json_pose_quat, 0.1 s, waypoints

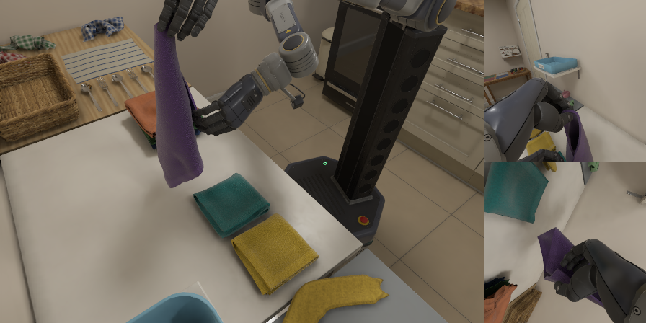R 569 216 983, 71 -57 -43, 51 82 -25, 31, tips 15 24 124, 21 70 125, 4 70 125, -12 70 121, -28 72 109. L 623 237 1201, 59 32 -74, -1 -91 -40, 0, tips 15 -39 124, 22 -50 126, 4 -46 125, -12 -47 122, -27 -83 110. Base. Camera 651 783 1415, -20 -67 -71, -96 28 0
{"right": {"position": [0.569, 0.216, 0.983], "rotation": [0.476, 0.168, 0.828, -0.245], "gripper": 0.031, "thumb": [0.015, 0.024, 0.124], "index": [0.021, 0.070, 0.125], "middle": [0.004, 0.070, 0.125], "ring": [-0.012, 0.070, 0.121], "little": [-0.028, 0.072, 0.109]}, "left": {"position": [0.623, 0.237, 1.201], "rotation": [0.195, -0.931, 0.068, -0.302], "gripper": 0.000, "thumb": [0.015, -0.039, 0.124], "index": [0.022, -0.050, 0.126], "middle": [0.004, -0.046, 0.125], "ring": [-0.012, -0.047, 0.122], "little": [-0.027, -0.083, 0.110]}, "base": [0.000, 0.000, 0.000]}

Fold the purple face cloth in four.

{"right": {"position": [0.573, 0.201, 0.979], "rotation": [0.478, 0.170, 0.827, -0.242], "thumb": [0.015, 0.023, 0.124], "ring": [-0.013, 0.070, 0.122], "little": [-0.027, 0.072, 0.110]}, "left": {"position": [0.623, 0.238, 1.201], "rotation": [0.195, -0.931, 0.067, -0.302], "thumb": [0.022, -0.081, 0.098], "index": [0.018, -0.023, 0.111], "middle": [0.005, -0.035, 0.118], "ring": [-0.013, -0.046, 0.122], "little": [-0.027, -0.084, 0.110]}}
